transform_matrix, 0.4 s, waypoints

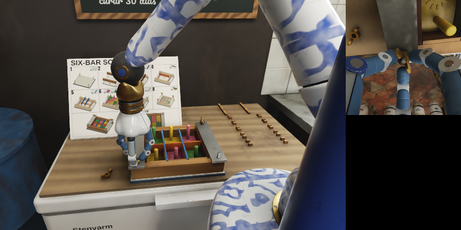R 324 338 943, 0 0 -100, -59 -81 0, 18, tips 0 -16 147, 15 8 147, -15 8 147. Base. Camera -184 301 1336, 88 -11 -46, -12 -99 1
matrix: 0.807 -0.591 0.000 0.324 -0.591 -0.807 -0.002 0.338 0.001 0.001 -1.000 0.943; gripper: 0.018; thumb: 0.000 -0.016 0.147; index: 0.015 0.008 0.147; middle: -0.015 0.008 0.147
base: 0.000 0.000 0.000

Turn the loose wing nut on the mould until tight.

matrix: 0.183 -0.983 -0.001 0.324 -0.983 -0.183 0.000 0.338 0.000 0.001 -1.000 0.943; gripper: 0.000; thumb: 0.000 -0.007 0.143; index: 0.004 0.002 0.141; middle: -0.005 0.003 0.141
